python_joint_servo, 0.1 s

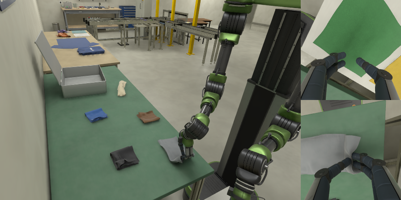R joints -35 17 72 -29 -111 -55, 477 -2 57, 1 6 -100, 10 99 6, 1, tips 0 -7 142, 12 10 145, -12 11 145. L joints 13 0 98 -14 -60 -158, 518 343 92, 0 0 -100, 85 53 0, 24, tips 0 21 145, 12 -20 146, -12 -20 146. Torso joints 738. Base. Camera 1002 522 817, -43 -75 -51, -88 47 4
right.servo_j([-0.603, 0.294, 1.249, -0.512, -1.940, -0.960])
right.gripper.move(0.001)
right.move_thumb(0.000, -0.007, 0.142)
right.move_index(0.012, 0.010, 0.145)
right.move_middle(-0.012, 0.011, 0.145)
left.servo_j([0.222, 0.007, 1.707, -0.242, -1.053, -2.762])
left.gripper.move(0.024)
left.move_thumb(0.000, 0.021, 0.145)
left.move_index(0.012, -0.020, 0.146)
left.move_middle(-0.012, -0.020, 0.146)
torso.move(0.738)
base.move(0.000, 0.000, 0.000)

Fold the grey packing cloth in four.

right.servo_j([-0.540, 0.215, 1.417, -0.477, -1.948, -1.029])
right.gripper.move(0.000)
right.move_thumb(0.000, 0.005, 0.136)
right.move_index(0.012, -0.002, 0.140)
right.move_middle(-0.012, -0.001, 0.140)
left.move_middle(-0.012, -0.019, 0.146)
